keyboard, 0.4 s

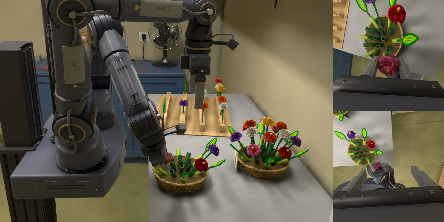R 85 308 868, 0 100 0, 5 0 -100, 110. L 7 557 949, 27 81 53, 13 51 -85, 46. Base. Camera 1512, 1 38 93, 100 -2 0

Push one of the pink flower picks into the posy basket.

L> d6 f21 w15 e1 x10
